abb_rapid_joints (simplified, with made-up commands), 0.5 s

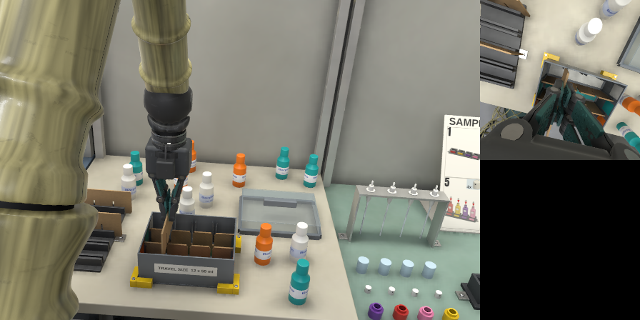R joints 156 17 -23 123 -10 -29 3, 549 -479 119, 0 0 -100, -37 -93 0, 2. Torso joints 592. Camera -192 -316 639, 81 -34 -47, -35 -93 7
MoveAbsJ [155.5,16.7,-23.1,122.8,-9.9,-28.6,2.8], v10, fine, tool0;
g_MoveTo 2.2;
Set_torso [592.1];

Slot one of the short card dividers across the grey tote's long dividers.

MoveAbsJ [150.2,18.4,-22.2,122.9,-10.0,-22.8,2.9], v150, fine, tool0;
g_MoveTo 0.0;
